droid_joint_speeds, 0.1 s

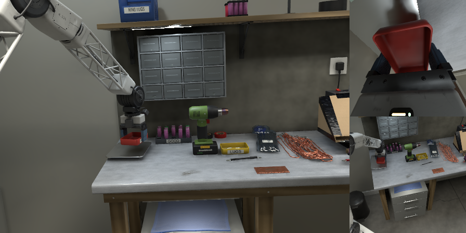R joints -18 10 24 97 0 49 -9, 773 247 84, 0 -1 -100, 46 -89 1, 85. Camera -94 -948 504, 67 71 -22, 72 -69 -5

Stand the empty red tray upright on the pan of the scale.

[-0.15, 0.06, 0.05, -0.01, -0.04, -0.10, -0.23, 0.14]
